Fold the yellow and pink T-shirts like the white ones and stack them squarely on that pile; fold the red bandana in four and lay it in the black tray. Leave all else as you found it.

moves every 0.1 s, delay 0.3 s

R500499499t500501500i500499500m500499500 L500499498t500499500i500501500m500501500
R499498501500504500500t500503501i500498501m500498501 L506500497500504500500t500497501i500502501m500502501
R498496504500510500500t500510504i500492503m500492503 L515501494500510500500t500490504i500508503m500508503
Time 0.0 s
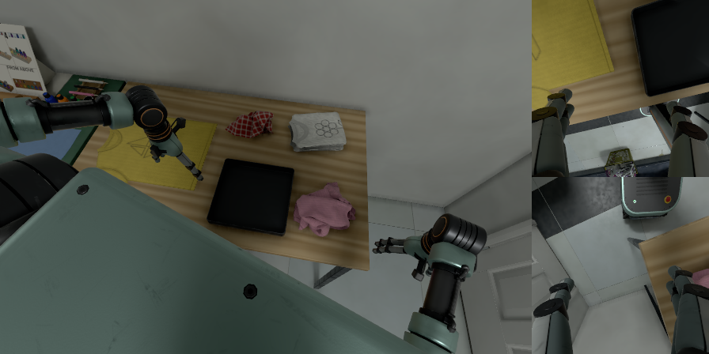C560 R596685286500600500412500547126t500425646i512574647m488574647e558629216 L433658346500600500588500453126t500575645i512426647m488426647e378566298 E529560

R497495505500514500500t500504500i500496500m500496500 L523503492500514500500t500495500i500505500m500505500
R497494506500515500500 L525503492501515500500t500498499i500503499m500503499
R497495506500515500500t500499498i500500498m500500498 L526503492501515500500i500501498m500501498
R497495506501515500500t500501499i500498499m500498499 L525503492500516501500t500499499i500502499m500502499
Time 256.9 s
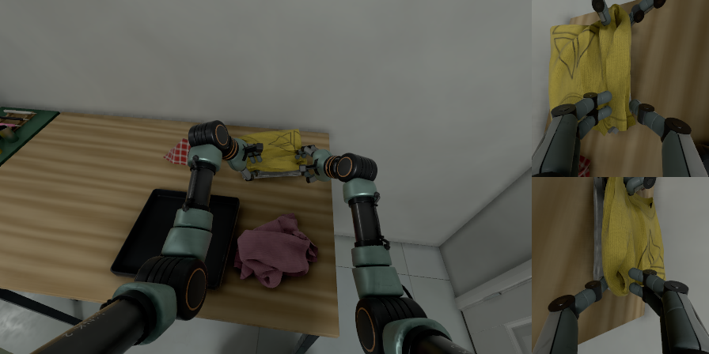C549 R526644387459560568490423562025t500477646i512519647m488520647e551625269 L489643382542582539503541409023t500521646i512480646m488480646e458613282 E500549

R504494487496499499500 L500493486494501498500t500502500m500499500
R506492489497499499500m500501500 L499492487495501499500m500499500
R507490491497500499500t500499500i500501500m500501500 L497492487495500499500i500499500
R509488492497500499500 L496489487496499500500t500501500m500499500
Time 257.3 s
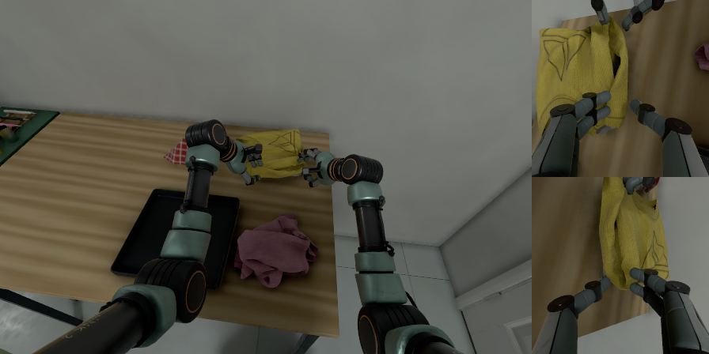C549 R527643381459564565490426566027t500477645i512521647m488521647e552626266 L490642377545583532503534406026t500522646i512479646m488479647e458614281 E500549

R511484493497500499500t500499500i500501500m500501500 L492485487497499501500t500501500i500499500m500499500
R513482493496500499500t500499500 L490482488497498501500i500499500m500499500
R515478493496500499500t500499500i500501500m500501500 L487480488498497502500t500501500i500499500m500499500
R515476494497500499500 L485478488499497504500m500499500
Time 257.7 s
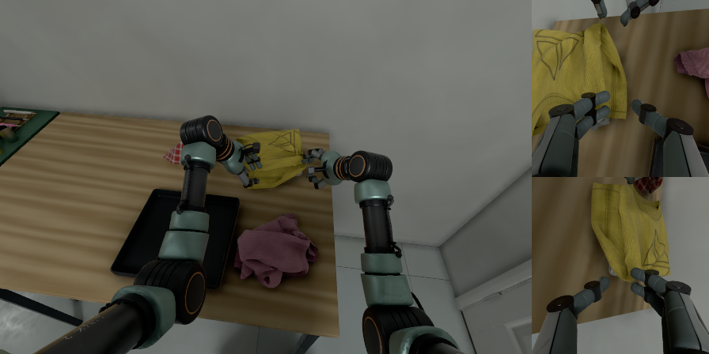C549 R530640378460567562489429569029t500477645i512522647m488522647e554626266 L489639371546585526504528404028t500523646i512478646m488478647e457614280 E500549

R517473495497501499500 L483475488499497505500
R519471496497501499500 L482472489499496505500
R516476497497500499500 L484478492499497504500
R508488498 L492489496
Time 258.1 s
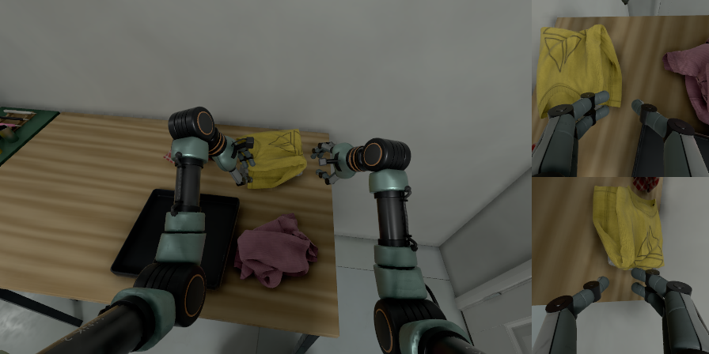C549 R536632375461571559488433573031t500476645i512523647m488523647e560625269 L484631366543587526506525403030t500524646i512477647m488477647e457615279 E500549

hold
hold
hold
R485501500502498502500t500499500i500501500m500501500 L497499499502505502500
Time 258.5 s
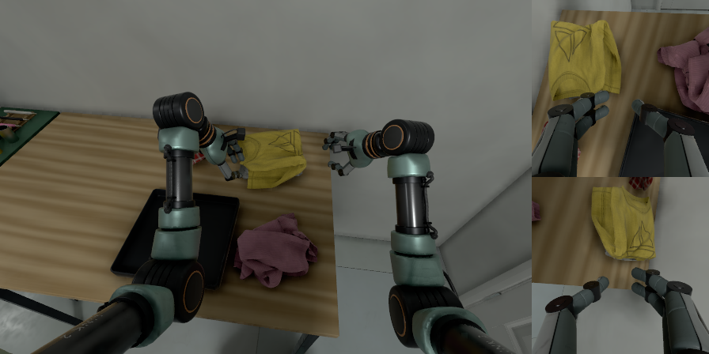C549 R542623374462573556487435575031t500475645i512523647m488523647e566622274 L478623363537589526509525404031t500525646i512477647m488477647e456614281 E500549

R472504501503495505500 L493499500503511504500
R466506501504494506500 L491500500503514505500
R467505502504495506500 L491501500503514504500
R468506501503495506500 L492501500504515504500
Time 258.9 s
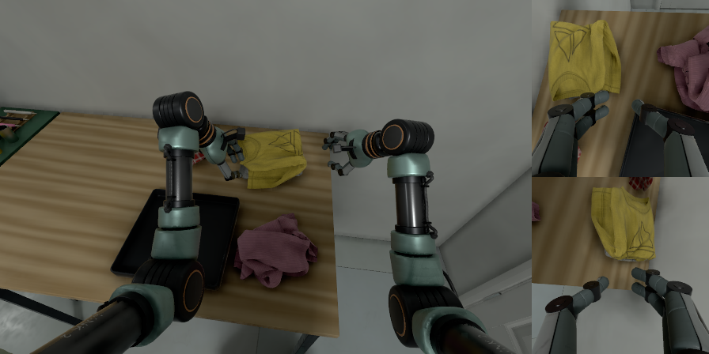C549 R540623374461573557487435575031t500475645i512523647m488523647e565622273 L477623363537589526506525403031t500525646i512477647m488477647e456614281 E500549

R471506501503496505500 L493501500504515504500
R475506501503497505500 L494501500503514504500
R477507501503497504500 L494501501503514504500
R479508501502497503500 L494502501503514504500
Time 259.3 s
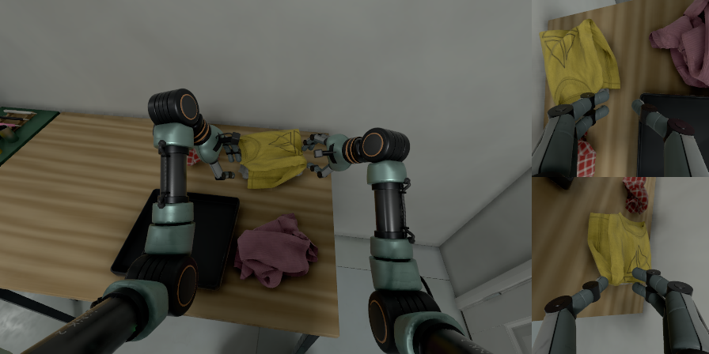C549 R527626375450566556487430571033t500475645i512524647m488524647e556623271 L474624364536591523484530406031t500525646i512477647m488477647e453613283 E500549

R481508501502498503500 L494502500503515504500
R484508500502498502500 L495502500504515504500
R486508500502498502500 L495501501504514503500
R489510502 L496502501504514503500
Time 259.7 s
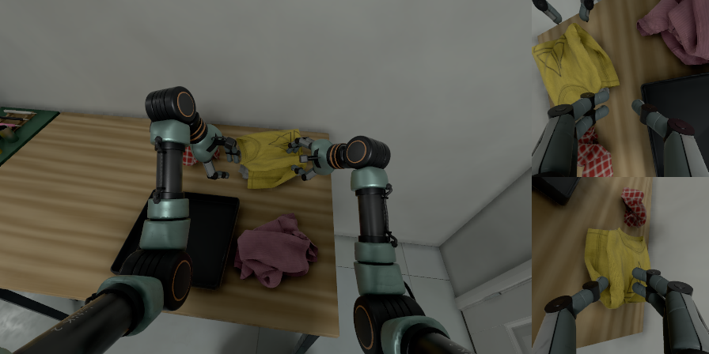C549 R516629376444561556488427568033t500475645i512524647m488524647e550624270 L472625364535592519464532413031t500525646i512477647m488477647e451612285 E500549

R491511505500499501500 L496502501503514503500
R492512507 L496504501503515503500
R493512508499499501500 L496503502503515503500
R494512508 L497504502503514503500
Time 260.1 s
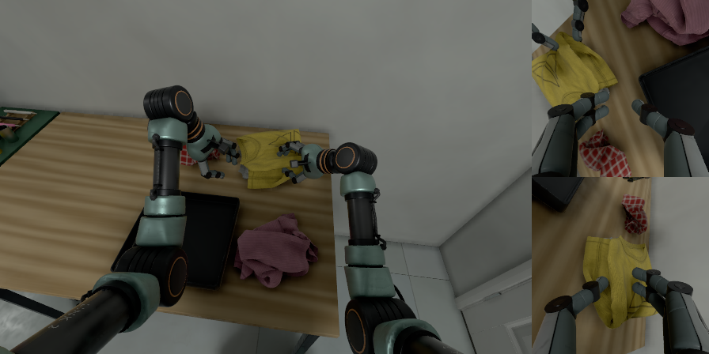C549 R510633377441558556489425566033t500475645i512524647m488524647e546624268 L469626365534592517445534424031t500525646i512477647m488477647e449611286 E500549

R495511508 L498503502502514503500
R495510507500499500500 L498503502502514503500
R494508506 L498503502503515503500
R494506505 L498504502503515503500
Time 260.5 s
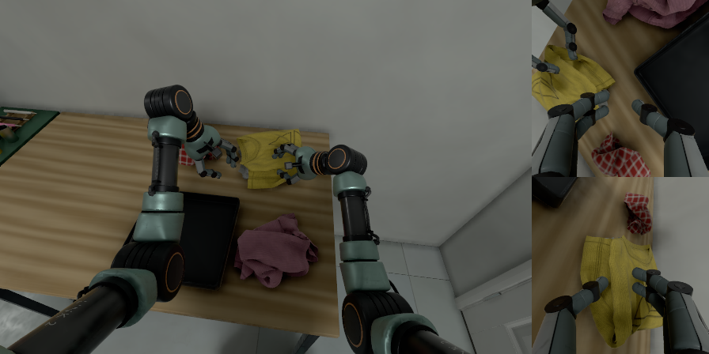C549 R507639380440558554488426566033t500475645i512524647m488524647e545623271 L468628366533593513429534439031t500525646i512477647m488477647e447610287 E500549

R494506504499500500500 L499504502503514502500
R495505505 L499504502503514502500
R495504504 L500505503502514502500
R495503503 L500505503502514502500
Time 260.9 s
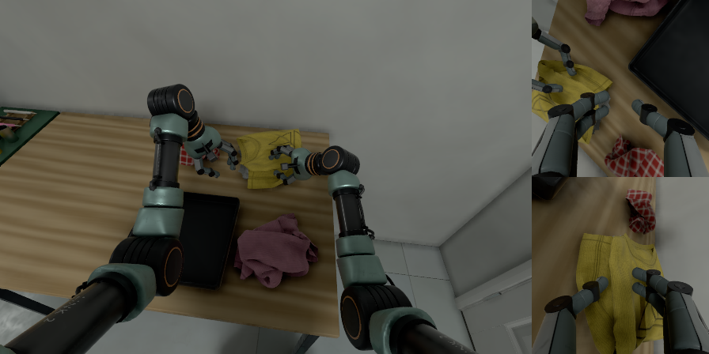C549 R505643383439558554488426566033t500475645i512524647m488524647e545621273 L467630367532594510416533457031t500525646i512477647m488477647e447608289 E500549

R496502503 L500504502502514501500
R498501502 L500502501502509501500
hold
hold
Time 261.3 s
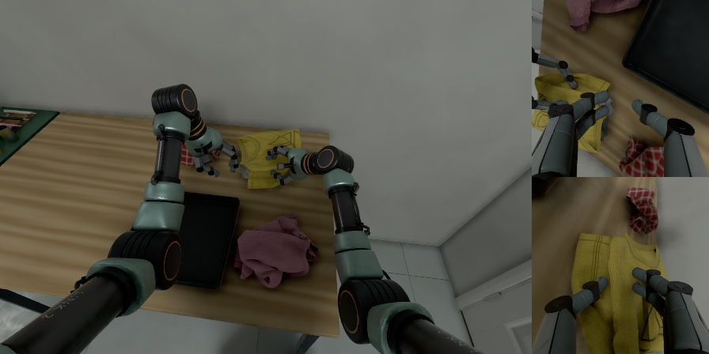C549 R503645385439559553488427567033t500475645i512524647m488524647e544620275 L467632369531595506408531476031t500525646i512477647m488477647e447606291 E500549

hold
Ri500499499m500499499
Rt500503499i500496499m500496499
Rt500507498i500494498m500494498
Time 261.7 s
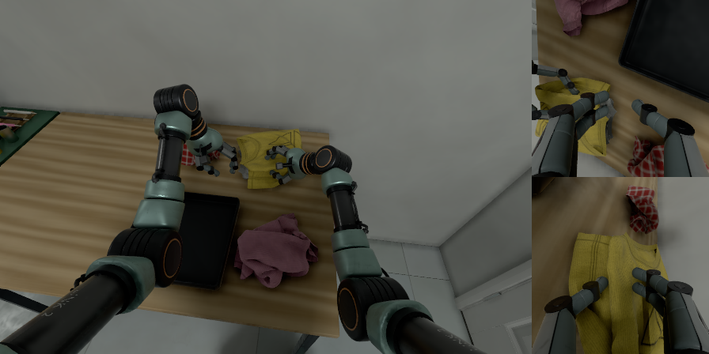C549 R502646386439559553488427567033t500474645i512524647m488524647e543619276 L467633369530595505406531484031t500525646i512477647m488477647e447606292 E500549

Rt500510497i500492498m500493498
Rt500510497i500492498m500492498
Rt500512496i500490497m500490497
Rt500512496i500490497m500490497
Rm500492498
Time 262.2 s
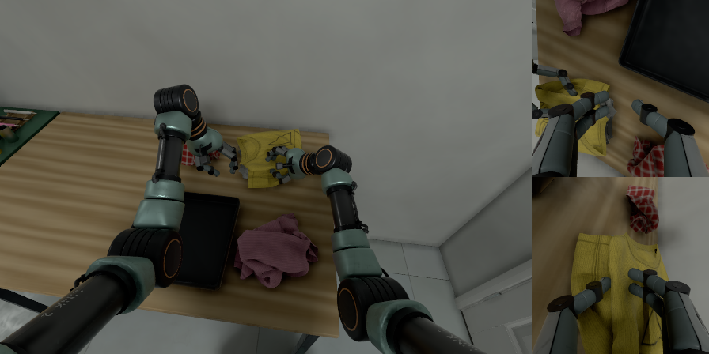C549 R502646386439559553488427567019t500482643i512517645m488518645e544619276 L467633369530595505406531484031t500525646i512477647m488477647e447606291 E500549

Rt500505499i500495499
Rt500503500i500497500m500496500
Rt500505499i500495499m500495499
Rt500508497i500493498m500493498
Rt500510496i500491497m500490497
Rt500513494i500489496m500488496
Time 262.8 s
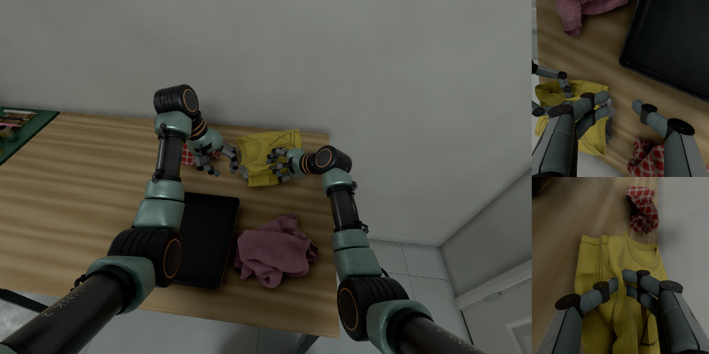C549 R502646386439559553488427567001t500492641i512509644m488510644e544619276 L467633369530595505406531484031t500525646i512477647m488477647e447606291 E500549

Rt500515492i500487494m500486494
Rt500518491i500485494m500484493
Ri500484493
Rt500518490
Rt500519490m500483492
Ri500484492
hold
Ri500483492
hold
Rt500519489
Rm500482492
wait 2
R500494500
R499490501
R499487502
R499488502
R500488502499500500500
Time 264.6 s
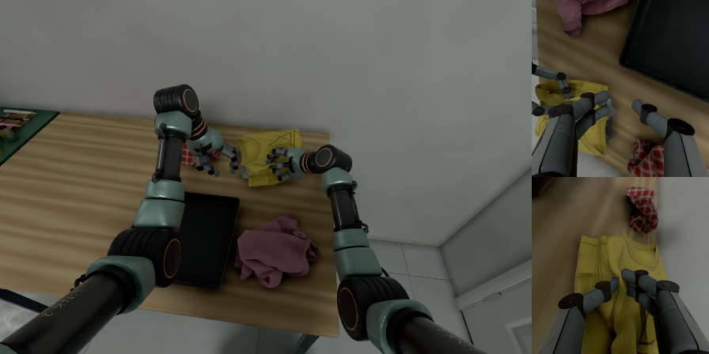C549 R502644386439559553488427567000t500492642i512508645m488509645e544619276 L467633369530595505406531484031t500525646i512477647m488477647e447606291 E500549

R500488502499501499500
R500488503
R499489503
R499489504499500500500
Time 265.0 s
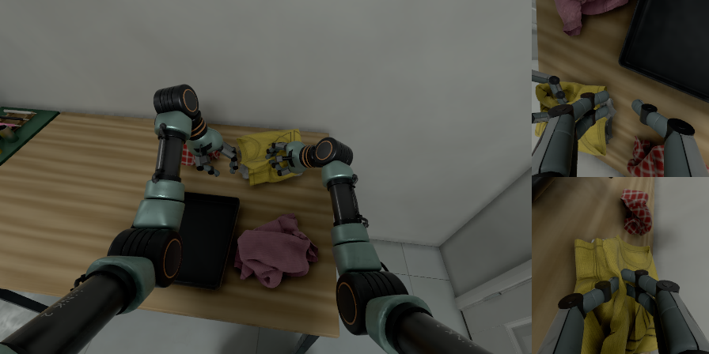C549 R502640388439559553488427568000t500492642i512508645m488508645e543618278 L467633369530595505406531484031t500525646i512477647m488477647e447606291 E500549

R499489504
R499489504500501499500
R499490504500501499500
R499489505
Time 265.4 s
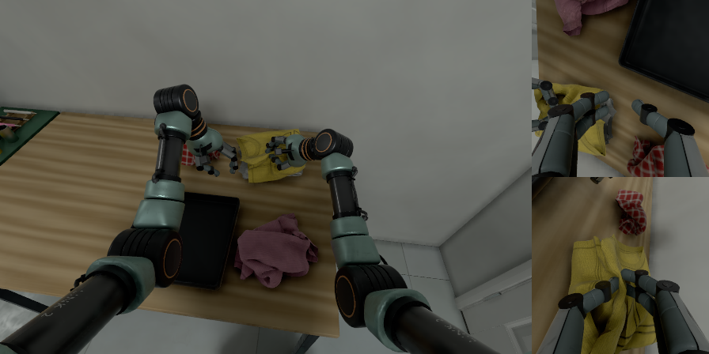C549 R502636389440560553488428568000t500492642i512508645m488508645e543616280 L467633369530595505406531484031t500525646i512477647m488477647e447606291 E500549

R499490506499501499500
R499491506
R498490506
R499490506500501500500
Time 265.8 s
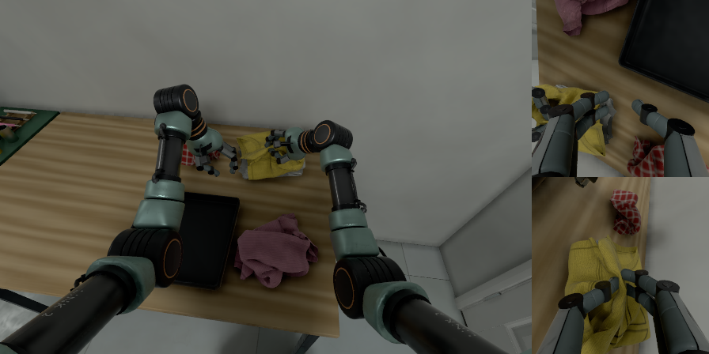C549 R501632392441561553488428569000t500492642i512508645m488508645e542614283 L467633369530595505406531484031t500525646i512477647m488477647e447606291 E500549

R499491506
R499494504
hold
hold
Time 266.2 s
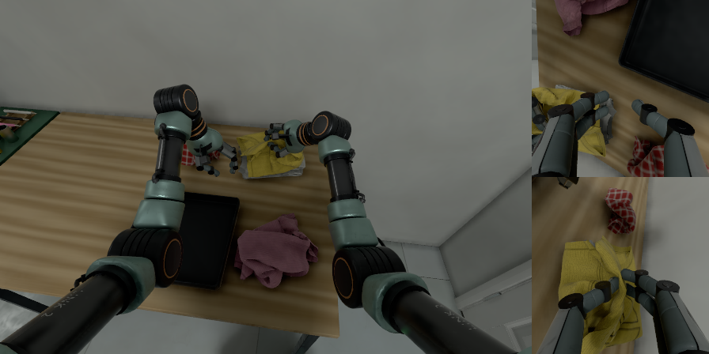C549 R500628395443562554488429570000t500492642i512508645m488508645e541611286 L467633369530595505406531484031t500525646i512477647m488477647e447606291 E500549

hold
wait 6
R499499503
R497499507
R497499508
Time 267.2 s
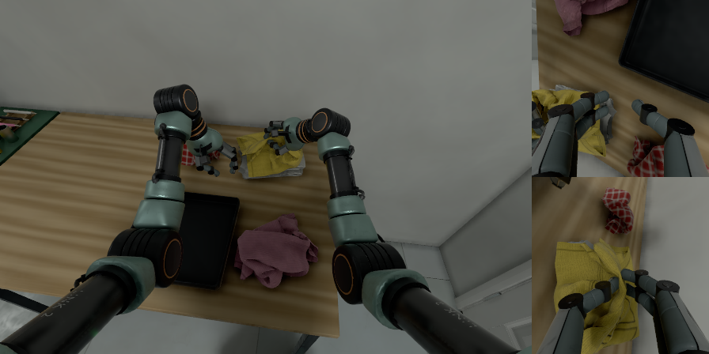C549 R500628396443562554488429569000t500492642i512508645m488508645e541610287 L467633369530595505406531484031t500525646i512477647m488477647e447606291 E500549

R497499507
R498499506
R498500505
R499502504
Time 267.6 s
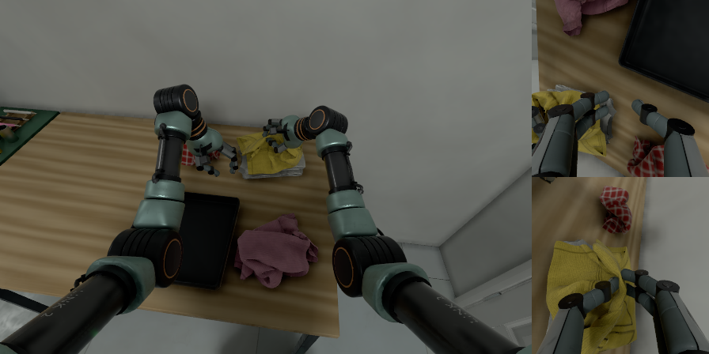C549 R499628399443562554488429570000t500492642i512508645m488508645e541607289 L467633369530595505406531484031t500525646i512477647m488477647e447606291 E500549

R499504503
R500506503
R500507503
R500507501
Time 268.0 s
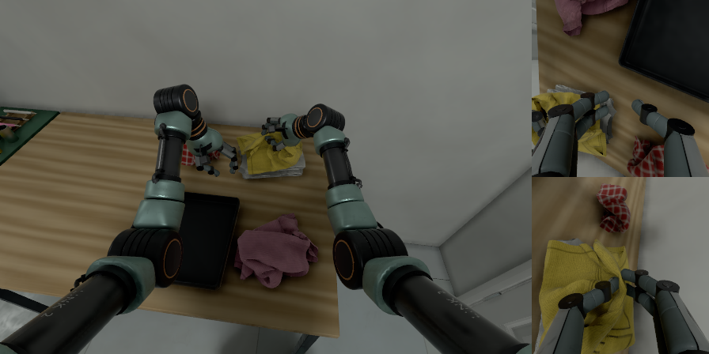C549 R498629402443562554488429570000t500492642i512508645m488508645e541605291 L467633369530595505406531484031t500525646i512477647m488477647e447606291 E500549

R500507500
R500507498
R500507497
R500507496
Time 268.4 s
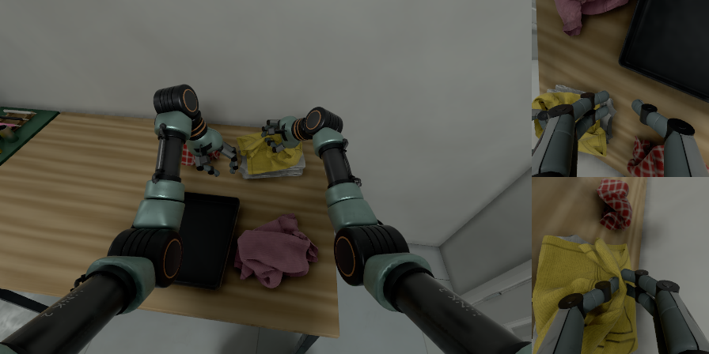C549 R498632403443562554488429569000t500492642i512508645m488508645e542604292 L467633369530595505406531484031t500525646i512477647m488477647e447606291 E500549

R501507495
R501506494
R501506493
R500503495
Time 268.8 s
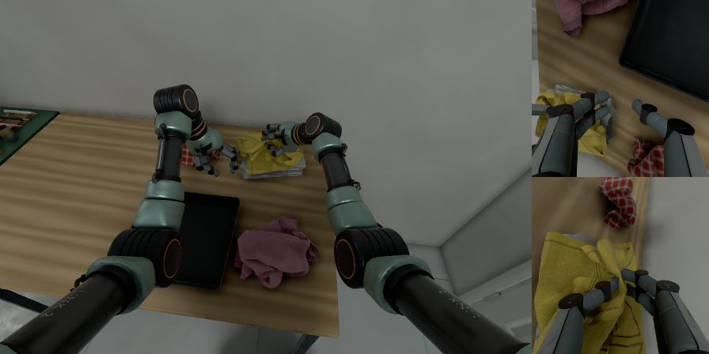C549 R498635402443562554488429570000t500492642i512508645m488508645e542605292 L467633369530595505406531484031t500525646i512477647m488477647e447606291 E500549

R500500497
hold
hold
R501498495
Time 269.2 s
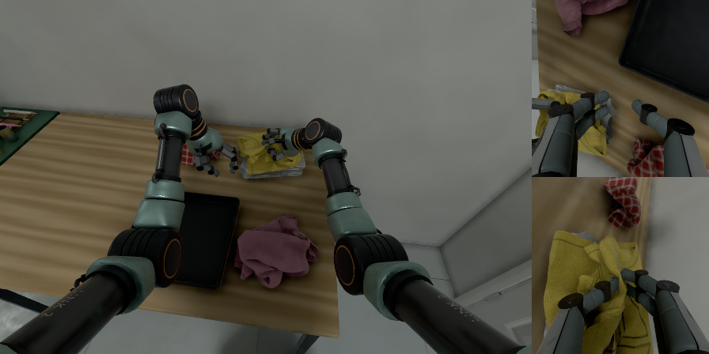C549 R498638401443562554488429569000t500492642i512508645m488508645e542607290 L467633369530595505406531484031t500525646i512477647m488477647e447606291 E500549

R501497491
R501497490
R501497491501499501500
R501498490
R502498490500499501500
